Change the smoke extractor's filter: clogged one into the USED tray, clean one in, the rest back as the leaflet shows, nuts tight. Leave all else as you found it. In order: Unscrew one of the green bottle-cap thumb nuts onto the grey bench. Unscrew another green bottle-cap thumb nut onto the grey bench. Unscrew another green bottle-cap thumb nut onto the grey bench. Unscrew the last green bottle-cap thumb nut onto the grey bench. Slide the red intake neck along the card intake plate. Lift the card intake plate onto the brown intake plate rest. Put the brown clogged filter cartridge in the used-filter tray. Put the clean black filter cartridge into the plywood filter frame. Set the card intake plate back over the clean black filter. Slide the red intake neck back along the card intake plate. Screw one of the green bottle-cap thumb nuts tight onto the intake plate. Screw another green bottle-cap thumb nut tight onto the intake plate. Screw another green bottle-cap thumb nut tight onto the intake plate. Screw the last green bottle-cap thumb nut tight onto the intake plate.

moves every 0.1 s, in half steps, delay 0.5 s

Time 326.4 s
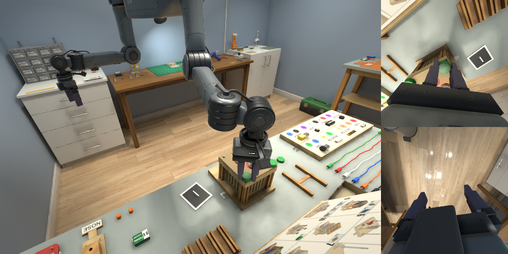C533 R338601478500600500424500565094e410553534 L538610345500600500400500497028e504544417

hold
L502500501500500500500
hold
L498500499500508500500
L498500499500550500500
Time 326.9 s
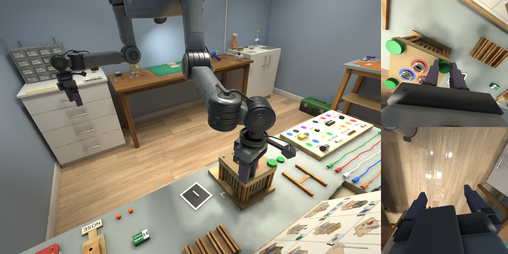C533 R338601478500600500424500565094e410552534 L538610346500600500429500430035e504543416

L500500500500594500500
L501500503500614500500
L500500500500618500500
L498500499499618502500
L500500500499616502500
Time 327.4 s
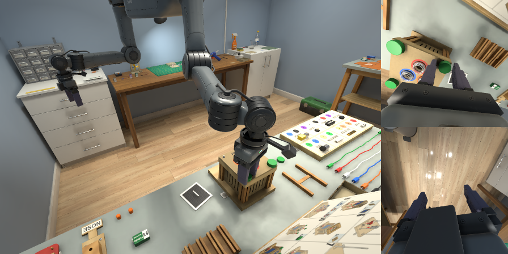C533 R338601478500600500424500565094e409552534 L538610345500600500419500442039e505544418

L500500500500616500500
L500500500500616500500
L500500500499616502500
L500500500499618502500
L500500500500618500500
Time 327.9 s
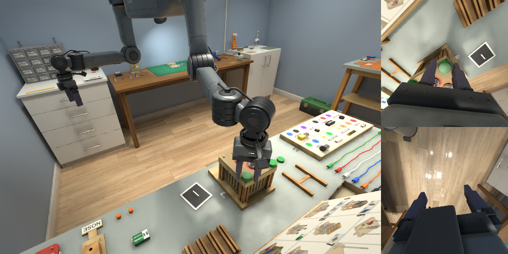C533 R338601478500600500424500565094e409552534 L538610346500600500412500547039e508547426

L500500500500616500500
L500500500499616502500
L500500500499616502500
L500500500500616500500
L501500498500618500500
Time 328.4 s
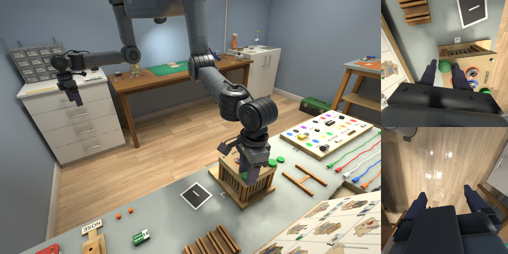C533 R338601478500600500424500565094e409552534 L538610346500600500504500600039e509549431

L501500498500618500500
L500498500500616500500e516494485
L499500502500616500500
L500500500499618502500
L498500499501618503500
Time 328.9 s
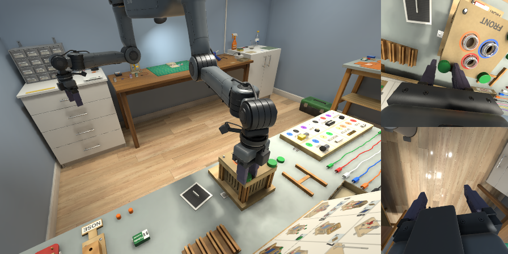C533 R338601478500600500424500565094e409552534 L538610346500600500591500541039e511549431

L498500499500616500500
L501500498500616500500
L502500501500616500500
L500498500500616500500e520490487
L499500502500616500500e502498496
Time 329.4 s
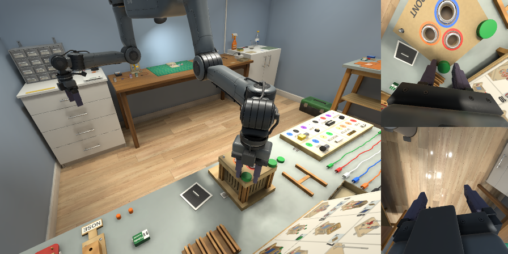C533 R338601478500600500424500565094e410553534 L538610346500600500576500436039e516547427

L497502501502618501500e496502500
L500502500500618500500e500500500
L500500500500616500500e500500500
L500500500500608500480e497502501
L498500499500568500500
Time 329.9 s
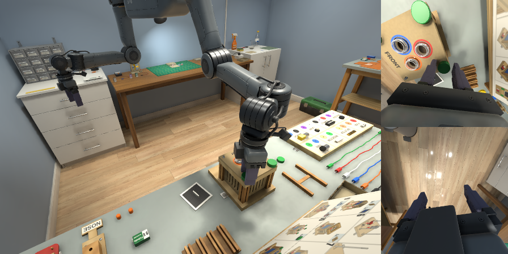C533 R338601478500600500424500565094e410553534 L538610346500600500476500403039e522544423

L500500500500524500500
hold
hold
hold
hold
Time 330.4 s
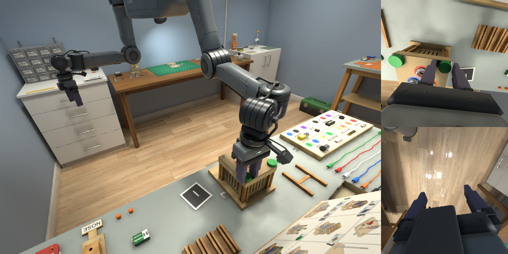C533 R338601478500600500424500565094e409553534 L538610346500600500407500463039e522544423

hold
L502500501500450500500
L502500501500400500500
L502500501500382500500
L502500501500382500500
L500500500500382500500
L500500500500382500500
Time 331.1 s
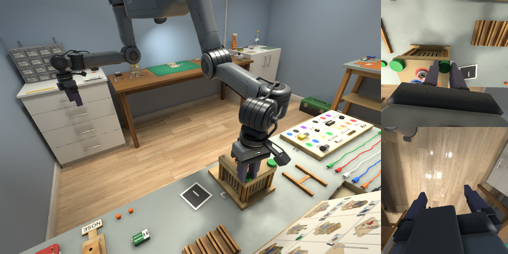C533 R338601478500600500424500565094e409553534 L538610345500600500408500460029e521544424

L500500500500382500500
L500500500500382500500
L501500498500384500500
L501500498500384500500
L501500498500382500500
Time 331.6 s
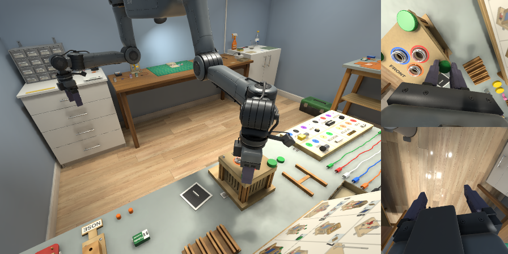C533 R338601478500600500424500565094e409553534 L538610346500600500494500400029e513548429

L501500498500382500500
L501500498499382502500
L503500499499384502500
L503500499500384500500
L503500499500382500500
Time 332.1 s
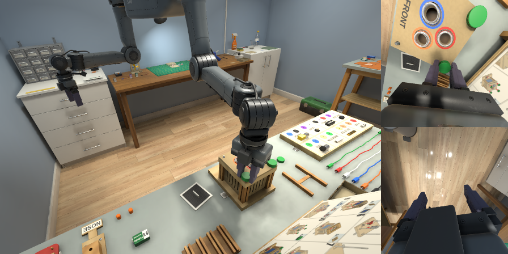C533 R338601478500600500424500565094e409553534 L538610346500600500587500451029e510549432

L504500497500382500500
L503500499500382500500
L503500499500384500500e493490472
L503500499500384500500
L504500500500382500500
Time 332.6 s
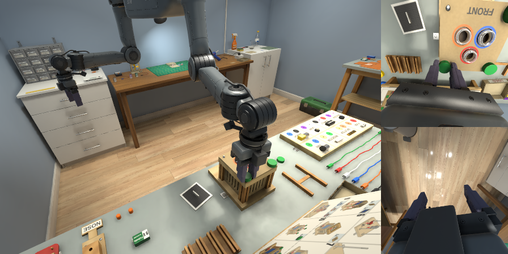C533 R338601478500600500424500565094e410553534 L538610346500600500582500557029e509549430

L504500500500382500500
L504500500500382500500
L504500500500382500500e489488472
L504500502500384500500e495494487
L504500502500384500500e500498496
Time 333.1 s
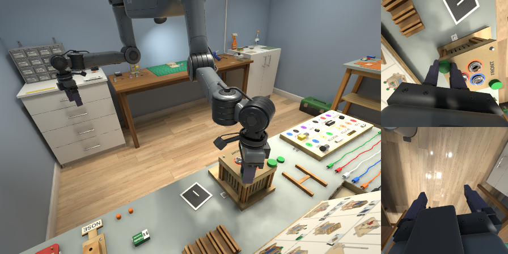C533 R338601478500600500424500565094e410552534 L538610346500600500485500599029e507546423

L504500502500382500500e503500499
L504500502500382500500e503500499
L502500501500384500500e504500502
L502500501500392500510e500496496
L502500501500434500500
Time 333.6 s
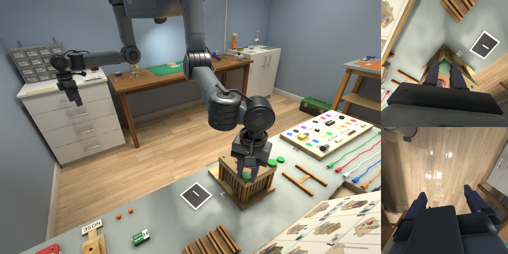C533 R338601478500600500424500565094e409553534 L538610345500600500405500530029e505544418

L502500501500478500500
hold
hold
hold
L500500500499508502500
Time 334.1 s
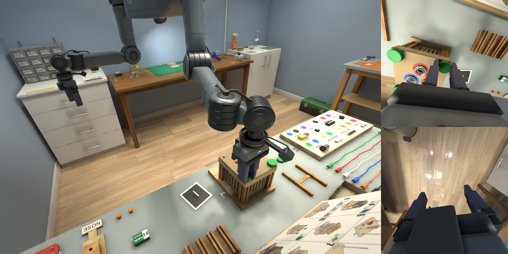C533 R338601478500600500424500565094e409553534 L538610346500600500426500433029e504544417

L500500500500550500500
L500500500500594500500
L500500500500614500500
L500500500500618500500
L500500500500616500500
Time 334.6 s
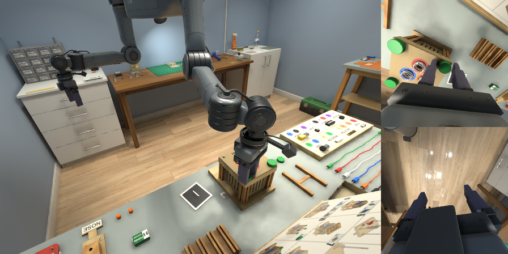C533 R338601478500600500424500565094e410553534 L538609346500600500428500430039e504544417

L499500502500616500500
L500500500499616502500
L500500500499618502500
L498500499500618500500
L498500499500616500500
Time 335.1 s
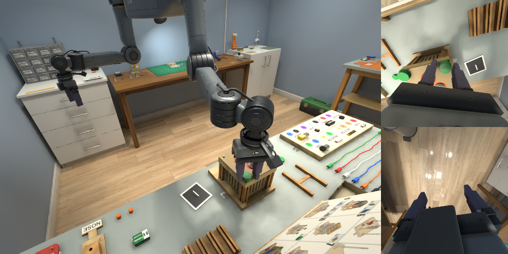C533 R338601478500600500424500565094e409553534 L538609346500600500401500515039e508547425

L500500500499616502500
L500500500499616502500
L500500500500616500500
L501500498500618500500
L501500498500618500500
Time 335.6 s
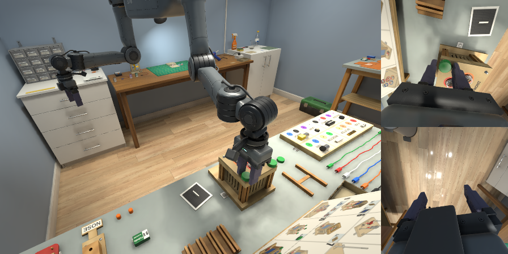C533 R338601478500600500424500565094e409553534 L538610346500600501470500596039e509549430

L500500500499616502500
L500500500499616502500e512494490
L500500500500616500500
L500498500500618500500
L500500500500618500500
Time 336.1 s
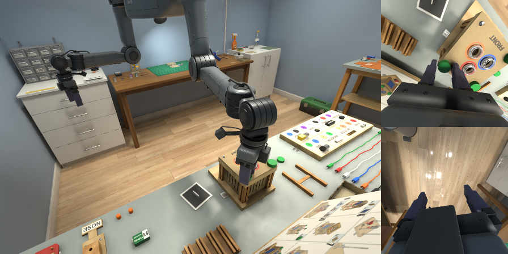C533 R338601478500600500424500565094e409553534 L538610346500600500573500569039e510549431

L500500500500616500500
L500500500500616500500
L500500500500616500500
L500500500502618501500
L500500500502618501500e521490484
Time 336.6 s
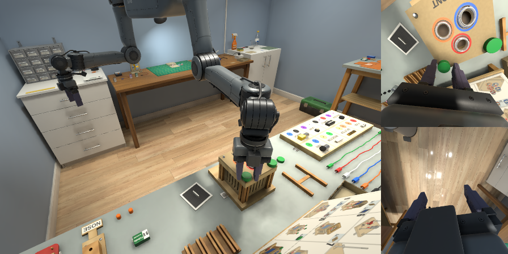C533 R338601478500600500424500565094e410552534 L538609346500600500594500465039e514547428

L500500500500616500500e504498495
L496502503499616502500e497502501
L499500502500616500500e500500500
L501500498500618500500e500500500
L501500498500610500480e497500501
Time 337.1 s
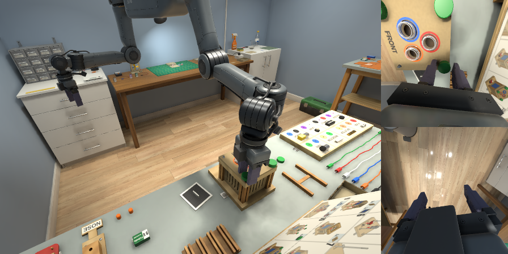C533 R338601478500600500424500565094e410552534 L538609346500600500509500400039e522544423

L499500502500566500500
L499500502500522500500
L501500498500504500500
hold
hold
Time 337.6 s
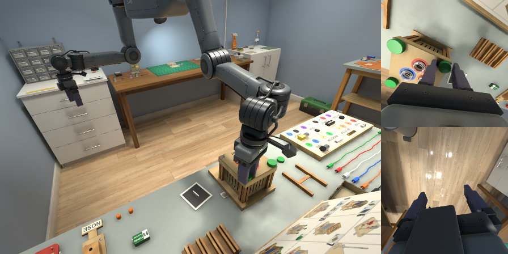C533 R338601478500600500424500565094e410553534 L538610345500600500415500447039e521544423

L502500501
hold
hold
L502500501500450500500
L502500501500400500500
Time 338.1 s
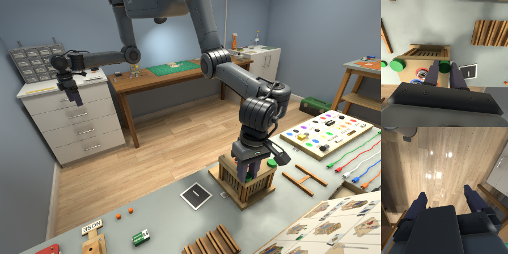C533 R338601478500600500424500565094e409553534 L538610345500600500406500465029e522544423

L502500501500384500500
L502500501500382500500
L502500501500380500500
L500500500500382500500
L500500500502382501500
L500500500502382501500
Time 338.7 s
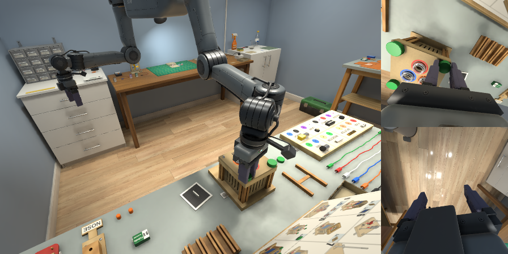C533 R338601478500600500424500565094e409552534 L538610346500600500441500419029e517546426

L501500498500384500500
L501500498500384500500
L501500498500382500500
L501500498500382500500
L503498499499384502500
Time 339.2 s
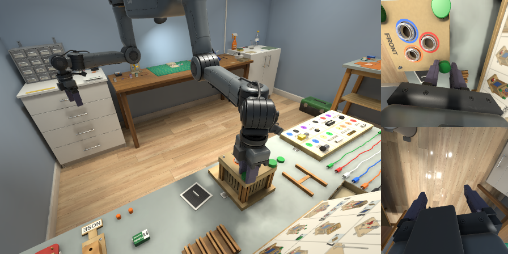C533 R338601478500600500424500565094e409553534 L538609346500600500548500412029e512548431

L503498499499384502500
L503498499499382502500
L503498499499382502500
L503498499499382502500
L503498499499382502500
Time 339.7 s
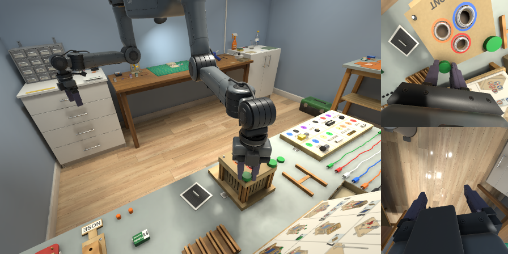C533 R338601478500600500424500565094e409553534 L538609346500600500600500505029e510549432

L503498499499382502500
L503498499500384500500e492490467
L503498499500384500500
L504498500498382499500
L504498500498382499500
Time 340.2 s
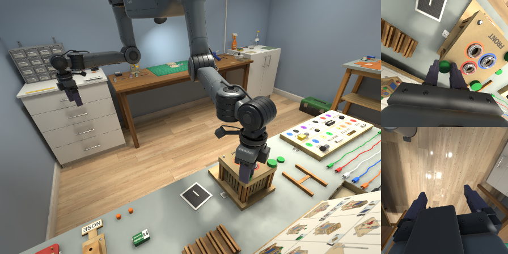C533 R338601478500600500424500565094e409553534 L538609346500600500539500592029e509548428

L504498500500382500500e489490477
L504498502500384500500e497496492
L504498502500384500500e500500500
L504498502500382500500e503502504
L502500501501384498500e502502501
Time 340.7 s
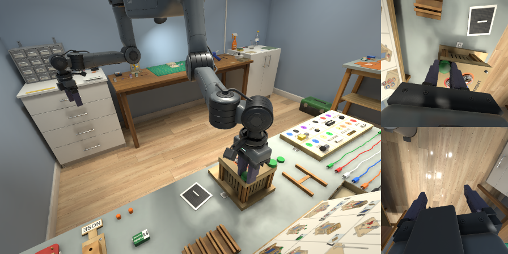C533 R338601478500600500424500565094e410553534 L538609346500600500435500576029e506545419

L502500501501384498500e502502501
L502500501500392500500e498498495
L502498501500432500500
Le505500503
L502496501
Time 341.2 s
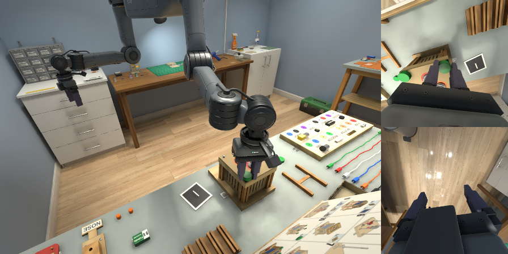C533 R338601478500600500424500565094e409553534 L538609346500600500403500475029e506544418

L502494501
L500492500500500500500
L498492499
L498494499
hold
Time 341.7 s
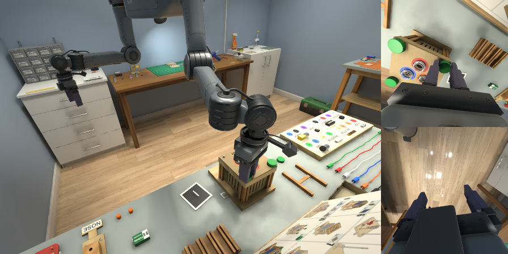C533 R338601478500600500424500565094e410553534 L538609346500600500429500430029e506544418

hold
hold
hold
hold
hold
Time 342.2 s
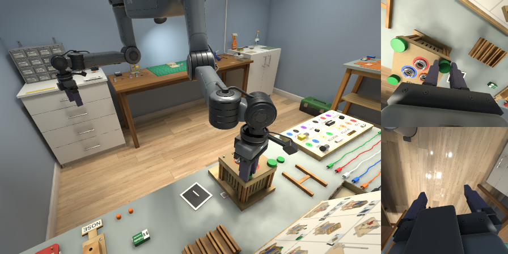C533 R338601478500600500424500565094e410553534 L538607346500600500429500430029e508544418

hold
L500488500e518504513
L503478504500508500500e533508525
L522484524500548500500e533516547
L542496547500590500500e523522567
L558502568500608500500e513522578
L569500578500610500500
L574500581500610500500
L574500580500610500500
L573500582500610500500
